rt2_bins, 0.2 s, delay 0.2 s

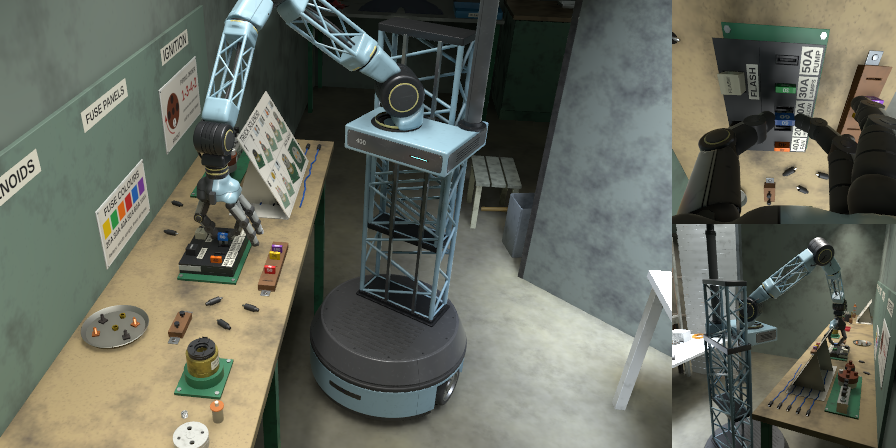R 669 -185 87, 0 0 -100, -48 87 0, 22, tips 0 -23 175, 30 96 176, 0 23 177, -30 97 176. Camera 1707 895 1003, -71 -48 -52, -57 82 2

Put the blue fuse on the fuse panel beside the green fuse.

0 128 128 124 128 128 125 242 128 128 128 128 128 128 128 128 128 128 128 128
